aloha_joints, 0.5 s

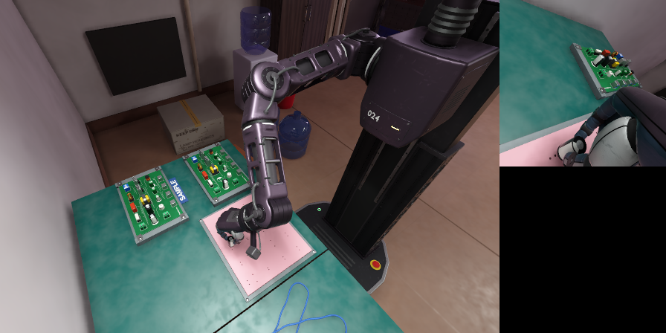R joints 92 4 -127 76 72 -80 137, 554 -47 52, 0 0 -100, 54 -84 0, 6, tips 13 25 104, 13 51 105, 5 37 58, -8 34 52, -17 33 47. Torso joints 635. Base. Camera 682 225 640, -39 -57 -73, -83 56 1
[1.601, 0.068, -2.221, 1.319, 1.264, -1.390, 2.387, 0.07, 0.013, 0.025, 0.104, 0.013, 0.051, 0.105, 0.005, 0.037, 0.058, -0.008, 0.034, 0.052, -0.017, 0.033, 0.047, 0.635, 0.000, 0.000, 0.000]

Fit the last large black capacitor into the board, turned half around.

[1.749, 0.211, -2.296, 1.622, 1.113, -1.223, 2.261, 0.00, 0.014, 0.034, 0.102, 0.014, 0.041, 0.102, 0.005, 0.037, 0.054, -0.008, 0.034, 0.049, -0.017, 0.033, 0.045, 0.631, 0.000, 0.000, 0.000]
